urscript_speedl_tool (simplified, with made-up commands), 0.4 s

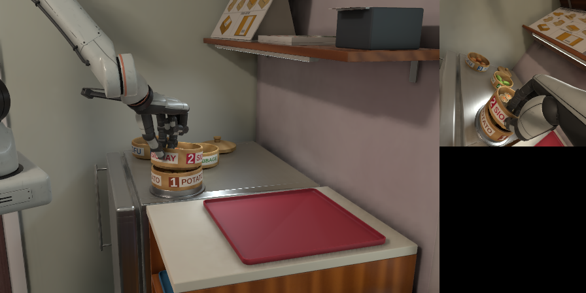R -146 309 1124, 11 96 25, 41 -27 87, 3, tips 21 53 176, 33 78 178, 9 77 178, -14 60 80, -31 60 72. Base. Camera 440, 0 26 97, 100 0 0

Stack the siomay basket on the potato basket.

speedl(in_tool([0.000, -0.021, 0.026, -0.09, 0.01, 0.00]), a=5)
rq_move(255)
set_thumb([-0.003, -0.016, 0.008])
set_index([0.003, 0.007, 0.003])
set_middle([0.000, 0.005, 0.004])
set_ring([0.000, 0.000, 0.000])
set_little([0.000, 0.000, 0.000])
set_base([0.000, 0.000, 0.000])
